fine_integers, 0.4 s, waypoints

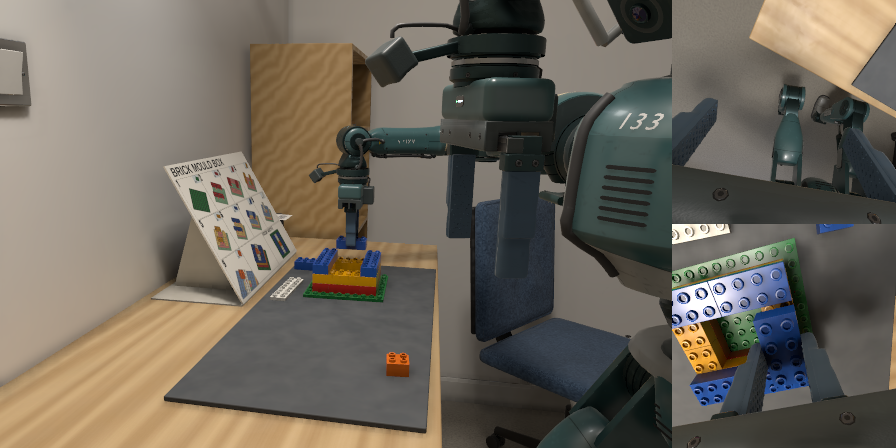R 371 -501 103, -1 0 -100, -24 -97 0, 30. L 350 226 272, 0 0 -100, 0 -100 0, 110. Base. Camera 499 632 368, -8 -98 -20, -100 8 2
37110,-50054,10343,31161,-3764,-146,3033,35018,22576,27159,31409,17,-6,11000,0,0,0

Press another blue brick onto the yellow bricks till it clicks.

37142,-49984,9392,31113,-3668,980,0,35017,22580,27158,31408,19,-7,11000,-8,-6,0
